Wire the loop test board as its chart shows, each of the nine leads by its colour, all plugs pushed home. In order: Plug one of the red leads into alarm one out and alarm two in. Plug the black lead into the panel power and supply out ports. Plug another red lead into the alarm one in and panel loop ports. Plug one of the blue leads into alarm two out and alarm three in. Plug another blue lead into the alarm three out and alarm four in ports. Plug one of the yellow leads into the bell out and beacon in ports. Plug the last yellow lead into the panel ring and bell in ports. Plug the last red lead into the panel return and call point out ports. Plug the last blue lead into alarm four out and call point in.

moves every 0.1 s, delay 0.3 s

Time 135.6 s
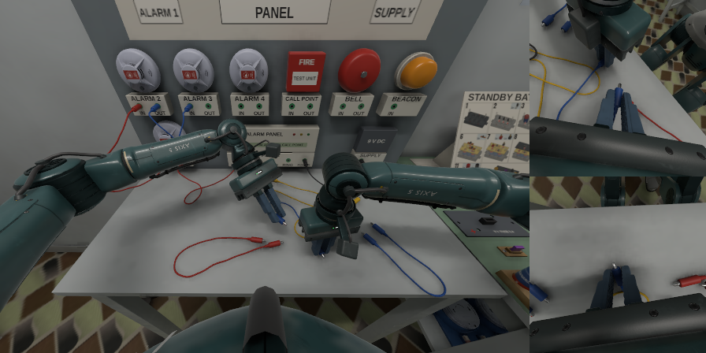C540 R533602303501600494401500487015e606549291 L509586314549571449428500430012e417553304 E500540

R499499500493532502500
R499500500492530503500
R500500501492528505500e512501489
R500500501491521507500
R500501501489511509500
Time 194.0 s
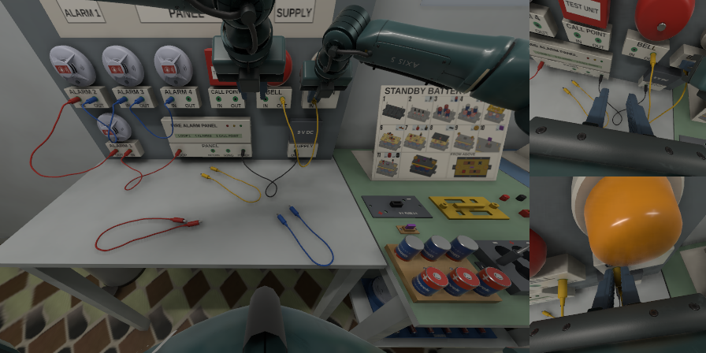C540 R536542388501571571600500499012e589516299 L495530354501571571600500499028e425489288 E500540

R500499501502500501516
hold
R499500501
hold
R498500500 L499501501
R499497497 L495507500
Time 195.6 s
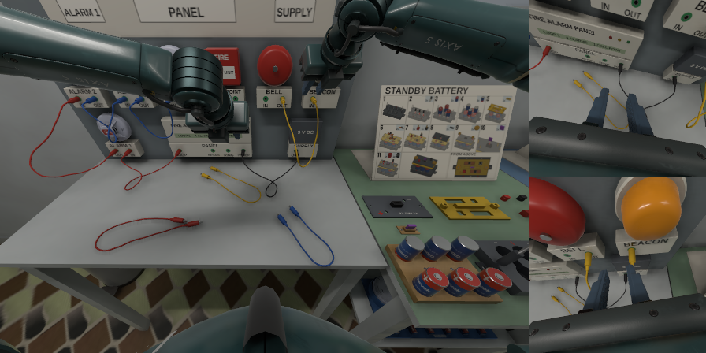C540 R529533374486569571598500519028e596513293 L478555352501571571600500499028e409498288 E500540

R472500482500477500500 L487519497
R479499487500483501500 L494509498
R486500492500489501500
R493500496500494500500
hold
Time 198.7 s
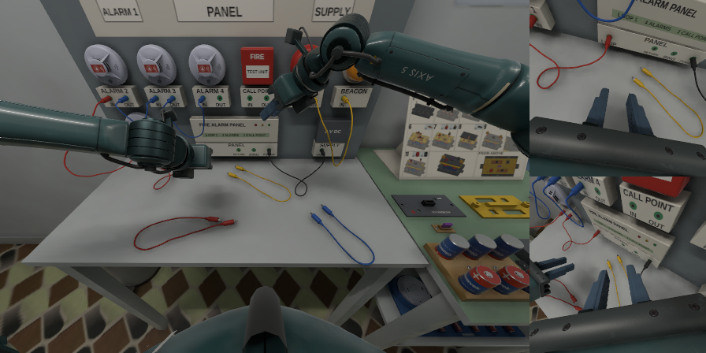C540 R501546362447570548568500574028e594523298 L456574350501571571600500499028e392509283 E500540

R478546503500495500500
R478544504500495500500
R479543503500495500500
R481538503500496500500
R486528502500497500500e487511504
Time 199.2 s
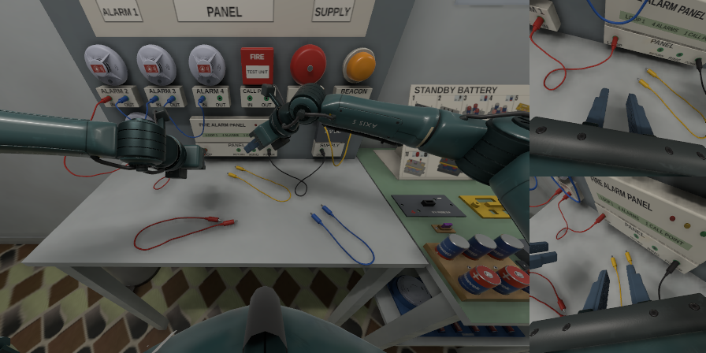C540 R489571364443570543560500580028e587535303 L454574350501571571600500499028e388513280 E500540

R491518501500498500500
R497508501500499500500
hold
R500500500
hold
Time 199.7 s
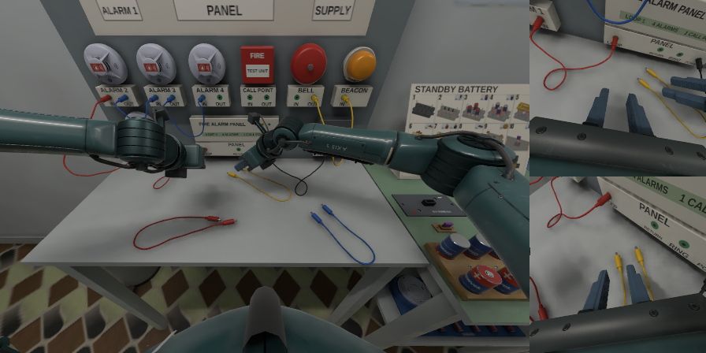C540 R481586366441571539555500584028e579543306 L454573350501571571600500499028e388512280 E500540

R499501500
R495505503500499500500
R490511506
R484518510500498500500
R481523512500497500500
R484522510
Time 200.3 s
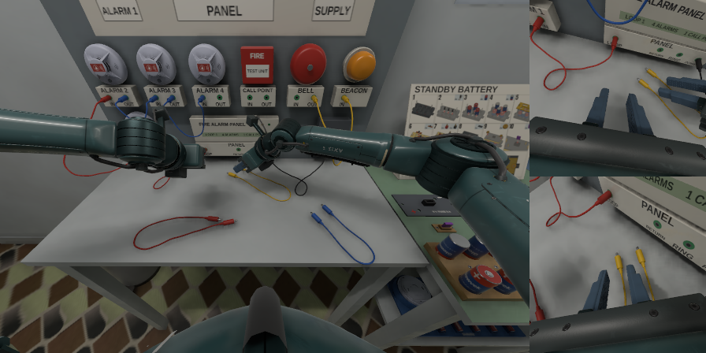C540 R480588367440571538554500584028e577544307 L454573350501571571600500499028e388512280 E500540

R489517506500499500500
R494513503
R497507502
R500504501
hold
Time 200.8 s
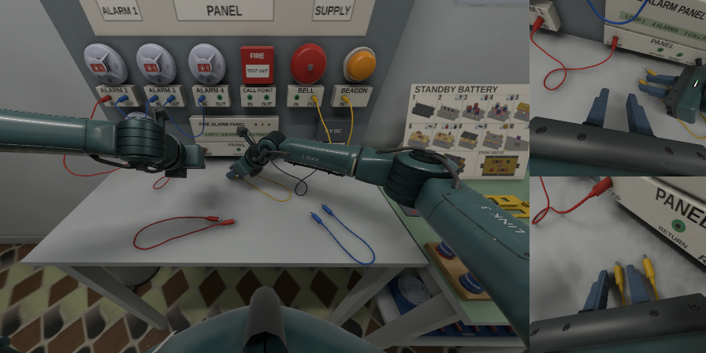C540 R472599371439571536551500586028e566551308 L454574350501571571600500499028e388512280 E500540

L500501501
hold
R500503500500500500473
hold
hold
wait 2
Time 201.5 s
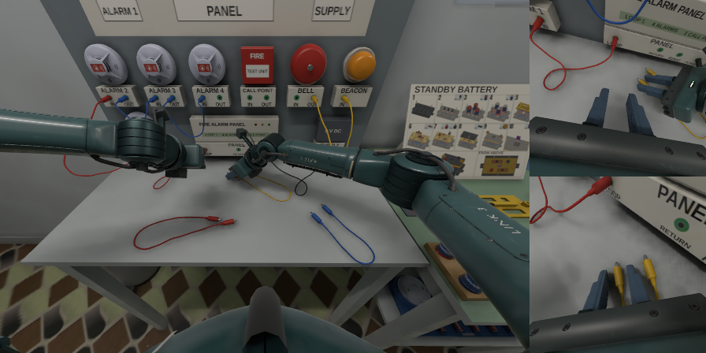C540 R472599372439570537551500586025e565552308 L454574350501571571600500499028e388513281 E500540

R499503499
R499502499
R499498499
R500493498
R504485495500503500500
R510481489500508500500
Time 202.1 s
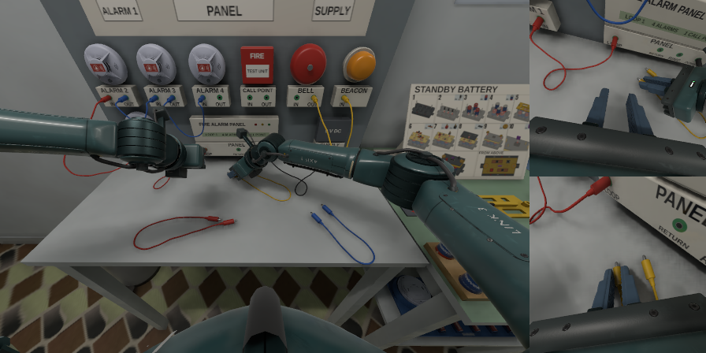C540 R472599372439570537551500586012e565552308 L454574350501571571600500499028e388512280 E500540

R518484479500514500500e526486497
R525488469499519499500e532489494
R529491463499523499500e529495493
R531493462500525499500e524499493
R532493462500525500500e518500494 L504501501498496500500
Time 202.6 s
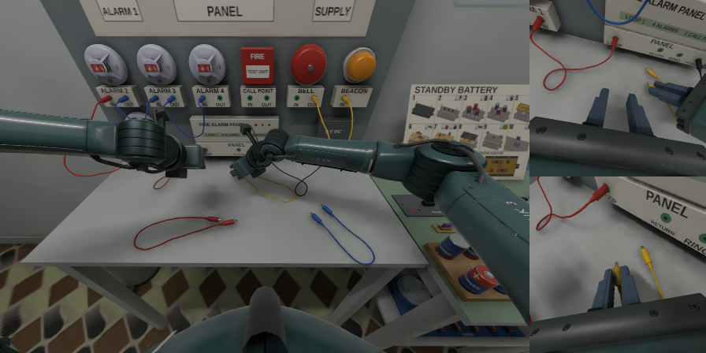C540 R477593365446571545564500577012e573547308 L454574350501571571600500499028e388513280 E500540

R532494461500526500500e512501496 L510503502496492500500
R533494460499526500500e504500498 L518505505493486499500
R532494461499526499500e499500501 L524507506491480499500
R532494462499525499500e494501502 L529509508490477498500
R529494465500523499500e492499504 L531509512489476497500
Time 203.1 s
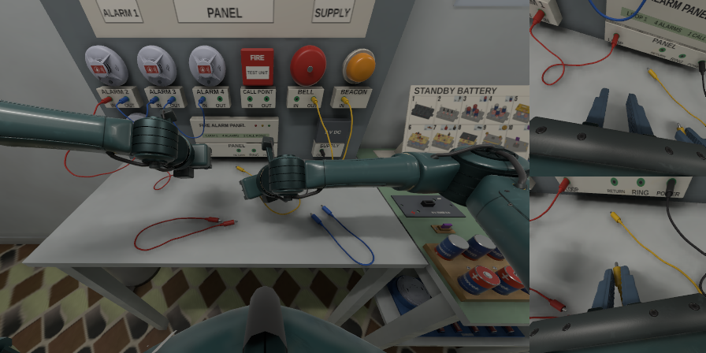C540 R494589343471570565592500540012e585547304 L457576351495574567600500508028e392512284 E500540

R521496474500517499500e490492504 L531509519489475496500
R514498483499511499500e491486503 L532509525490475494500
R507499492499506499500 L530508528492477493500
R502501497 L526508527493479494500
L520506522495484495500
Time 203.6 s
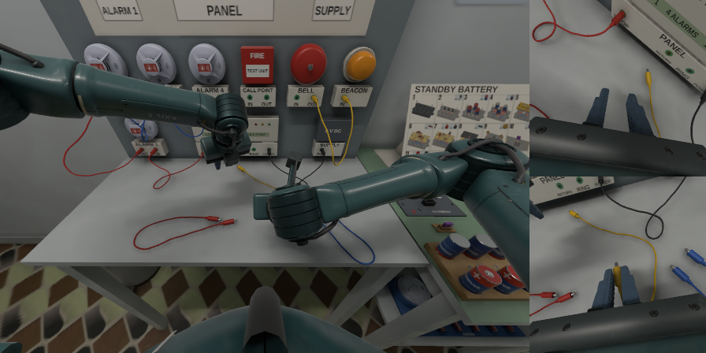C540 R509585325498570571600501502012e583545305 L473580358474586543586500551028e420511300 E500540

L512504515497490496500
L505501508499495498500
L501500503
hold
hold
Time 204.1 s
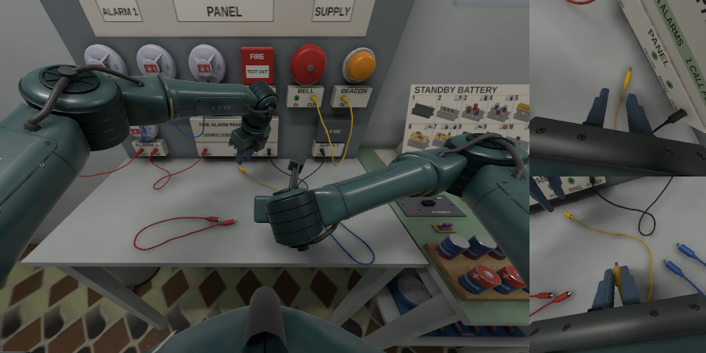C540 R510585324501571571600500499012e581542306 L484583369472593524567500575028e442521308 E500540

L498503503503503503505
L498506505506507506500
L498510507510511509500
L497513509513514511500
L497515510514516512500
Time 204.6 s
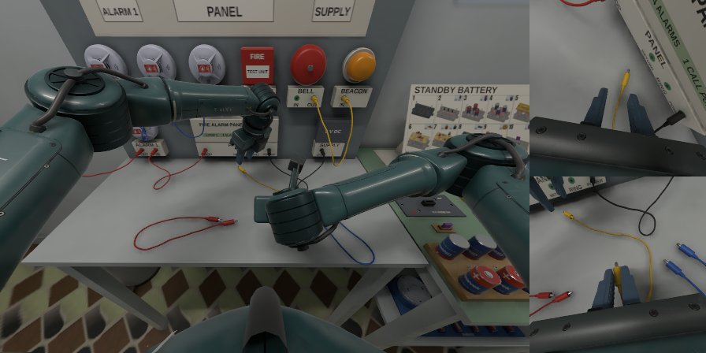C540 R510585324501571571600500499012e581542306 L484584370470591528569500573033e443521308 E500540

L497516510514515510500
L496518511511511507500
L494519512507507505500
L495518510503503502500
L496515507
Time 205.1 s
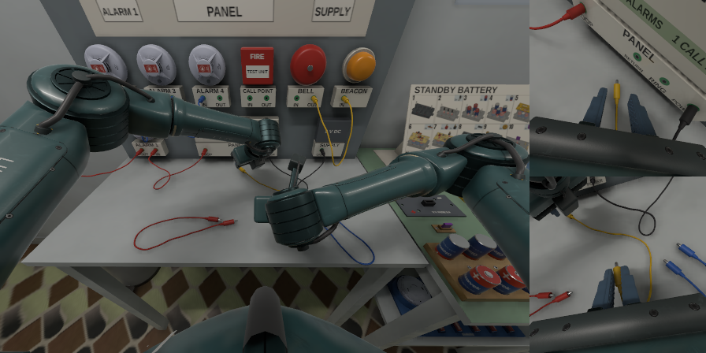C540 R510585324501571571600500499012e581542306 L483592375465574557585500552033e443521308 E500540

L497510504
L498506501
L499503500
L500501500
hold
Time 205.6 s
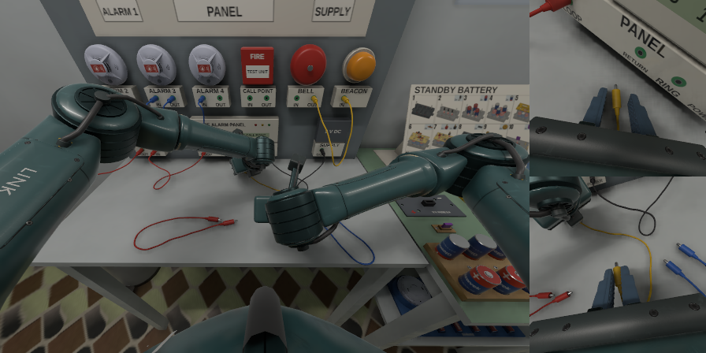C540 R510585324501571571600500499012e581542306 L480600379466571562587500549033e443527309 E500540

hold
L500501500500500500467
hold
hold
hold
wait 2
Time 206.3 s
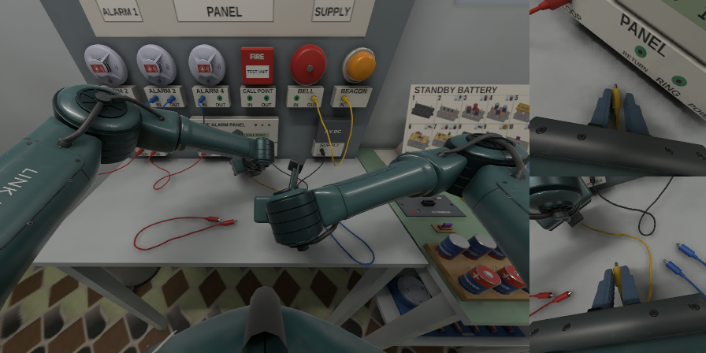C540 R510585324501571571600500499012e581542306 L481600380466571562587499548016e443527309 E500540

R500499500 L499498500
R500497500e499491501 L499494500
R501492501 L499484501
R502486501e504481499 L499473500500501500500
R506479502e509478497 L497464500500502500500
R511471505 L493457500500503500500
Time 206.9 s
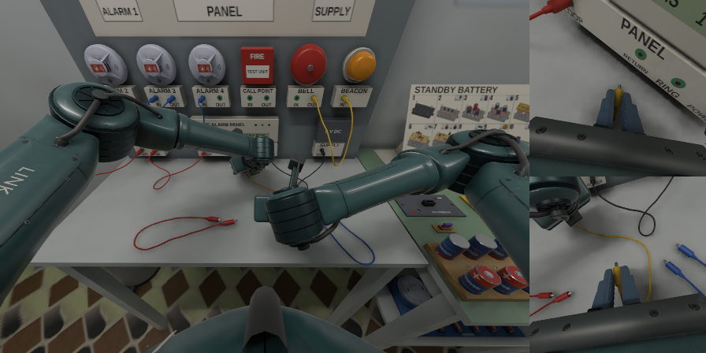C540 R510584324501570571600500499012e581541306 L480598379466571562587500549012e443526309 E500540

R515466507 L490453500500504500500
R518462508 L489450501500505500500
R519460507 L488449501500505500500e482473485
R518461508 L488449500500505500500
R518462510e519482485 L490454499500505500500
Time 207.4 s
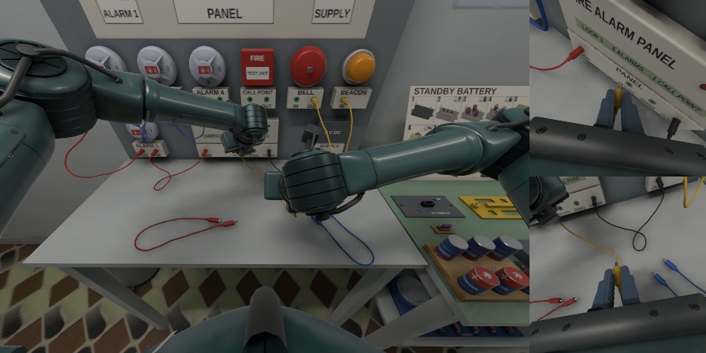C540 R515570326501571571600500499012e587532303 L477577380469571564590500544012e436515306 E500540

R518462512 L493463499500506500500
R517466517 L502482496500508500500
R515472524 L512506493500509500500
R513476530 L520526490500511500500
R513477534 L524539488500513500500
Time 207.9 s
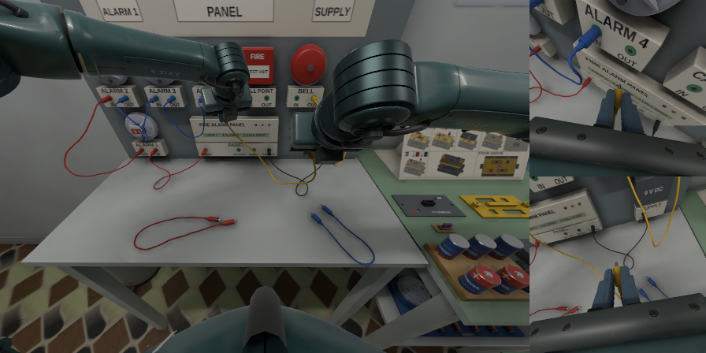C540 R525548332501571571600500499012e598521295 L472552379477570567594500533012e426502298 E500540

R513478535 L527543487500514500500
R513479535 L528544487500513500500
R511483534 L524540492500511500500e509515509
R508489534 L518536500500509500500e510515509
R505498531501499500500 L512527509500506500500
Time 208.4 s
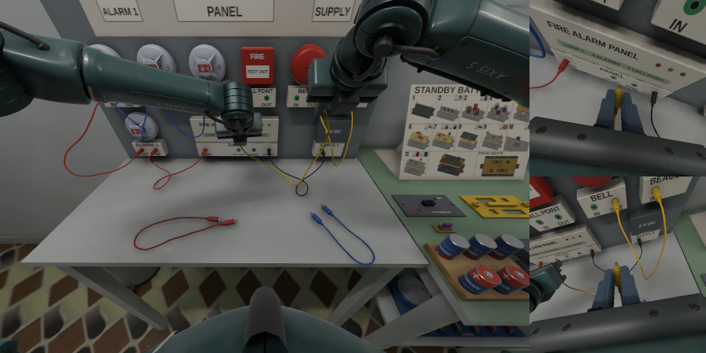C540 R533535349501571570600500499012e602519292 L484569373492570571599500511012e424507300 E500540

R502507528 L506519518
R501510523 L502513520500501500500
R500508515 L500508515
R500504508 L499504508
R500501503 L500501503
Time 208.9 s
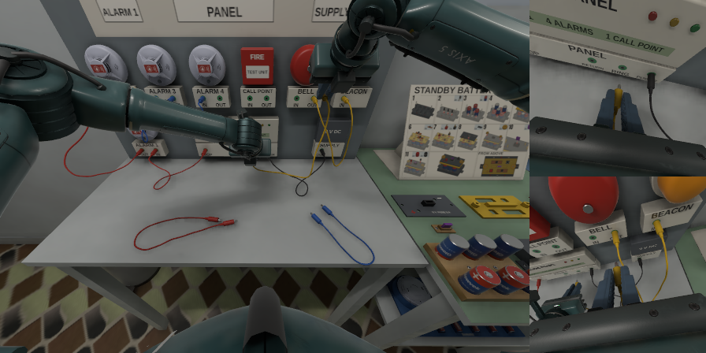C540 R536533366500571571600500500012e599520294 L491585377500571571600500499012e430516305 E500540

L500500501
hold
hold
L500500504
L500500508
L500500510
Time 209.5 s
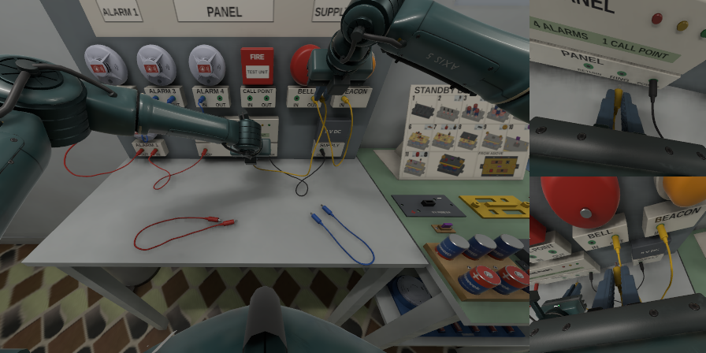C540 R536535369500570571600500500012e598521295 L491587380501570571600500499012e431519306 E500540

L500500511
L500500510
L501500508
L500500508
L499500510
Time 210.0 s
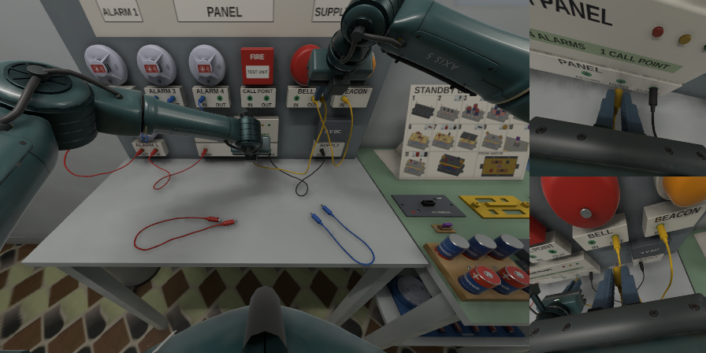C540 R536535369500571571600500500012e598521295 L491587384501570571600500499012e433520307 E500540

L499500511
L499500512
hold
hold
hold
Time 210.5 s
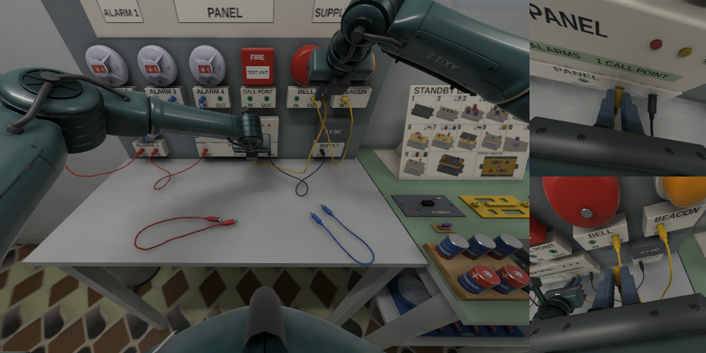C540 R536534369500570571600500500012e598521296 L492587388501571570600500499012e434522308 E500540

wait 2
L499500505
L499500502501500500516
L499500501
hold
L500500500
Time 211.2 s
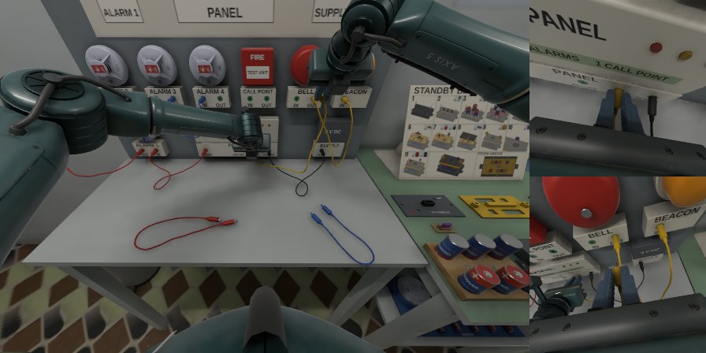C540 R536535369500570571600500500012e598521296 L492587388501571570600500499012e434522308 E500540

R499500500 L500499499
R494501503 L500496495e499493498
R488503506 L500491490e496488496
R480505510 L499484482
R476508515500501500500 L497480473
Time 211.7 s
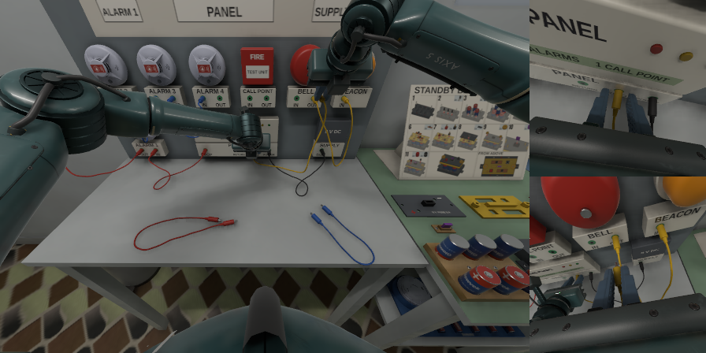C540 R536535369500570571600500500012e598521295 L492587388501571570600500499028e434522307 E500540

R479510518 L494479465
R486511518 L490480459
R493509514 L486482456e474477483
R498505510 L485484457e476479482
R500503505e499498500 L488488466e481485485
